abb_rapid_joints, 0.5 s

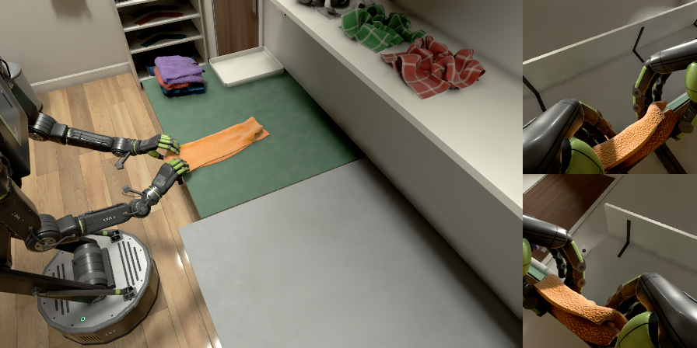R joints -2 0 -10 75 -41 30 39, 503 -41 803, 75 43 -51, 44 25 86, 36, tips 15 17 125, 21 68 126, 4 69 125, -13 68 121, -28 68 109. L joints 3 13 -30 74 1 26 12, 503 41 801, 74 -45 -50, -44 25 -86, 36, tips 15 -18 125, 21 -70 126, 4 -69 125, -12 -71 122, -28 -71 109. Torso joints 476. Base. Camera 399 -972 1803, 28 59 -76, 90 -43 0
T_ROB_R: MoveAbsJ [-2.0,-0.3,-10.2,74.9,-41.3,30.4,39.1], vmax, fine, tool0;
T_ROB_R: g_MoveTo 36.5;
T_ROB_R: Set_thumb [15.5,17.3,124.7];
T_ROB_R: Set_index [21.0,68.4,125.5];
T_ROB_R: Set_middle [3.8,69.2,125.4];
T_ROB_R: Set_ring [-12.5,68.2,121.4];
T_ROB_R: Set_little [-27.6,67.7,109.1];
T_ROB_L: MoveAbsJ [3.1,12.7,-29.8,74.1,1.2,26.4,11.9], vmax, fine, tool0;
T_ROB_L: g_MoveTo 36.5;
T_ROB_L: Set_thumb [15.3,-17.7,124.6];
T_ROB_L: Set_index [20.6,-69.6,125.5];
T_ROB_L: Set_middle [3.9,-68.8,125.4];
T_ROB_L: Set_ring [-12.5,-70.6,122.0];
T_ROB_L: Set_little [-27.7,-71.0,109.3];
Set_torso [476.1];
Set_base [0.0,0.0,0.0];

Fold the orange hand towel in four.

T_ROB_R: MoveAbsJ [-1.9,-0.4,-10.2,74.9,-41.3,30.5,39.0], vmax, fine, tool0;
T_ROB_R: g_MoveTo 16.6;
T_ROB_R: Set_thumb [14.4,17.1,124.6];
T_ROB_R: Set_index [21.0,58.2,125.8];
T_ROB_R: Set_middle [3.8,58.9,125.6];
T_ROB_R: Set_ring [-12.5,58.7,121.5];
T_ROB_R: Set_little [-27.7,57.9,109.1];
T_ROB_L: g_MoveTo 17.6;
T_ROB_L: Set_thumb [15.3,-16.0,124.5];
T_ROB_L: Set_index [20.6,-58.1,125.8];
T_ROB_L: Set_middle [3.9,-59.2,125.8];
T_ROB_L: Set_ring [-12.5,-59.7,121.2];
T_ROB_L: Set_little [-27.8,-60.3,109.4];
Set_base [-0.1,0.1,0.0];
